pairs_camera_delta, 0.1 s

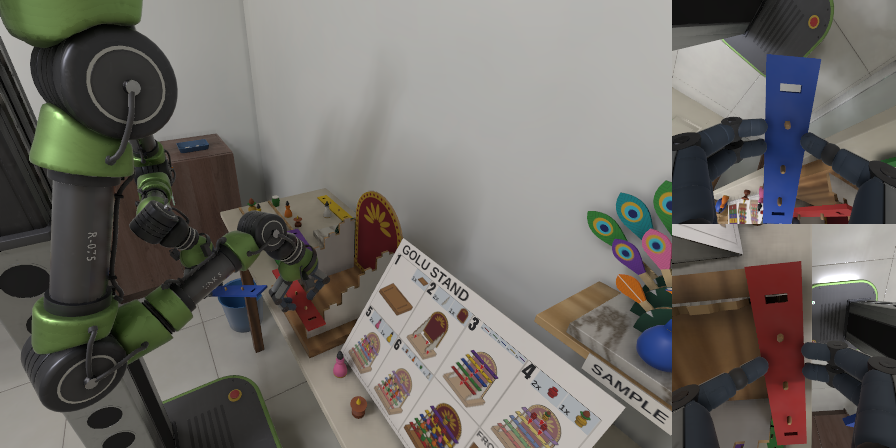R -82 186 837, 0 86 52, -88 25 -41, 32, tips 0 -24 128, 12 25 131, -12 25 130. L -313 173 910, 27 92 30, 42 -39 82, 32, tips 0 25 129, 12 -24 130, -12 -24 130. Base. Camera 666, -1 -86 -51

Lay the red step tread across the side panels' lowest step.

R: position x=+2 y=+0 z=+2 rotation rx=-0.5 ry=+0.1 rz=-0.1 grip=-15 thumb thumb_x=+0 thumb_y=+7 thumb_z=-3 index index_x=+0 index_y=-5 index_z=-1 middle middle_x=+0 middle_y=-5 middle_z=-2 | L: position x=+0 y=+0 z=+0 grip=-15 thumb thumb_x=+0 thumb_y=-7 thumb_z=-3 index index_x=+0 index_y=+5 index_z=-2 middle middle_x=+0 middle_y=+5 middle_z=-2 | base forward=+0 left=+0 turn_left=+0.0
